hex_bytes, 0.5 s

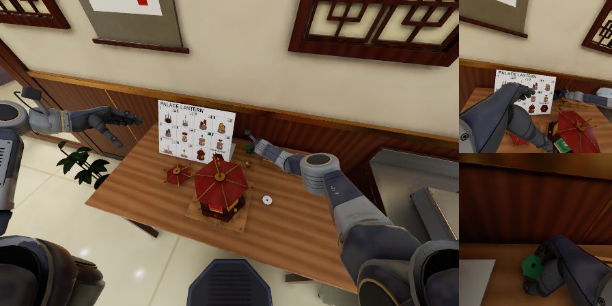R 128 713 628, -40 87 29, 59 1 81, 41, tips 15 9 124, 15 85 125, 7 43 74, -10 40 66, -22 39 59. L -319 350 381, 78 62 -11, -15 0 -99, 96, tips 15 12 123, 21 -106 124, 4 -106 125, -13 -107 122, -28 -104 102. Base. Camera 739, 0 77 64, 100 0 0

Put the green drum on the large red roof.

7FC7F07F080080080099080081F8007FF7DC803800800800800800800800800800800800800800800800000800800800800800800800800800800800800800800800800800800
